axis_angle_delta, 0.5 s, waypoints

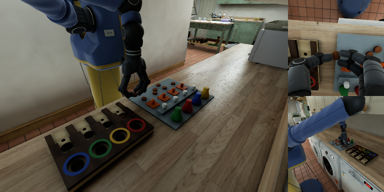R 653 -225 969, -1 0 -100, -5 100 0, 14, tips 0 -21 159, 15 17 161, -15 15 161. Camera 1090 -551 1310, -63 55 -54, 65 76 1

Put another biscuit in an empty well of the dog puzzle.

position: 4.5 -13.5 0.0; rotation: -0.97 0.12 -0.22 0.3; gripper: 0.0; thumb: 0.0 0.9 -0.4; index: 0.0 -0.7 -0.4; middle: 0.0 -0.7 -0.3
